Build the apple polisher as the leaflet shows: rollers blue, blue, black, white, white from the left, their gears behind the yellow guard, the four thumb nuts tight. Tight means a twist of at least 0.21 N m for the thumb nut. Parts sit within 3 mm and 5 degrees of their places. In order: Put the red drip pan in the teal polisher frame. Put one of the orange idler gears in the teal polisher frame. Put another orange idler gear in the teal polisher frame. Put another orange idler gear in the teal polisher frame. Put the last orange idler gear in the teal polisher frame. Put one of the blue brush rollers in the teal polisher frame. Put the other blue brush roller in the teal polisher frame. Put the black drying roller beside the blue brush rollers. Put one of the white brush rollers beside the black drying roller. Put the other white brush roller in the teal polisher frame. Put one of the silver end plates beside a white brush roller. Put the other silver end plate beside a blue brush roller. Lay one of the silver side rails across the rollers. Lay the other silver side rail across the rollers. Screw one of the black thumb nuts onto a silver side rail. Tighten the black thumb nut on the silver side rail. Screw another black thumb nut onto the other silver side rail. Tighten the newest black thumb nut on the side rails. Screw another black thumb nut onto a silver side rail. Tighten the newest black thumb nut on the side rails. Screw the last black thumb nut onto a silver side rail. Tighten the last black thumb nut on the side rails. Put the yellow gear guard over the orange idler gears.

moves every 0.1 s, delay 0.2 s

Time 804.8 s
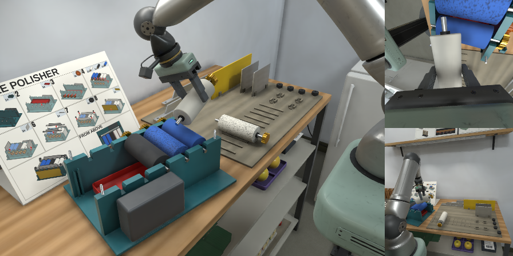C531 R503596445549587504424540551056e555505435

R481496484496482495500
R480496483496482495500
R479497483496482496500
R479497483496483496500
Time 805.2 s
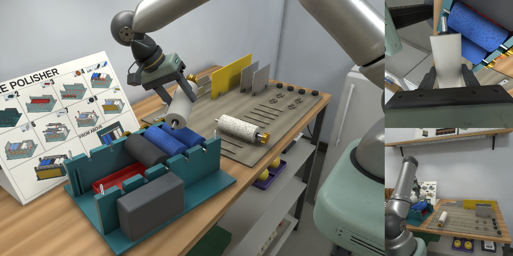C531 R494594438552584513416548526056e547511431

R479498482496483496500
R478498481496482495500
R477499481496482495500
R475501481496482496500
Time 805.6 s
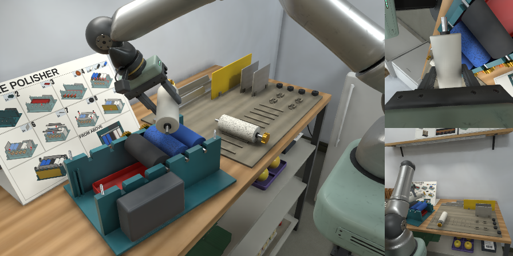C531 R485594430553582522416554500056e539517426

R474503479496482496500
R473505478496482495500
R472509477496482495500
R472515477496482496500
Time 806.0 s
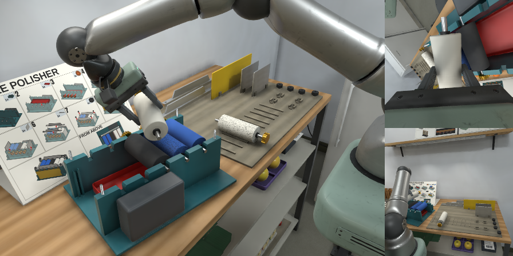C531 R473595421551580532424559474056e530527417

R474526479496483496500
R479535483496485497500
R488534491498490498500
R495526497499494499500
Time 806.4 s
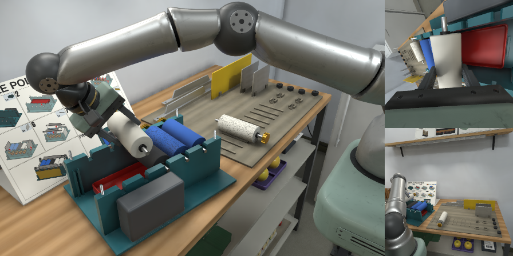C531 R462606412548579539437561452056e522543406

R499515500
hold
hold
hold
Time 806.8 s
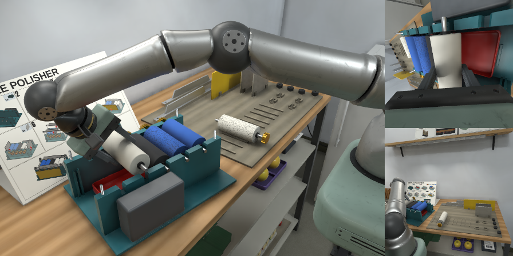C531 R461613411546579541441562448056e521547405

R500504500
R499509500
R499509500
R500507499
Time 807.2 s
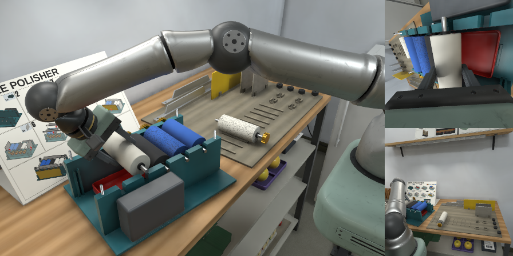C531 R461615411546579541441561448056e520548404

R501507500
R500508500
R500509500
R500508499
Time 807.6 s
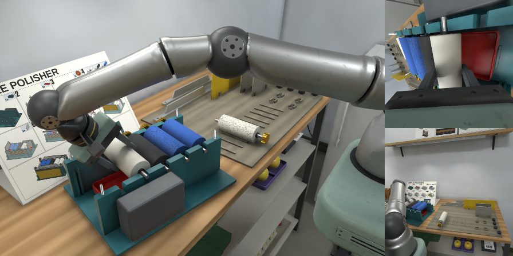C531 R461619411546579541441562448056e520550404

R500505500
hold
R500500500500500500500
hold
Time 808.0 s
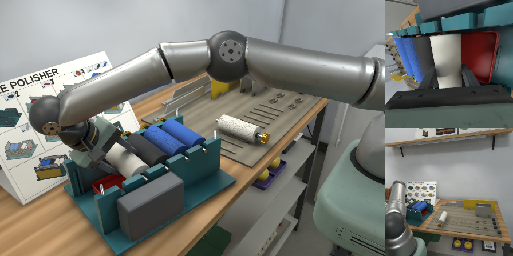C531 R461621411546579541441562448056e519551404

R500500500500500500514
R500500500500500500507
hold
hold
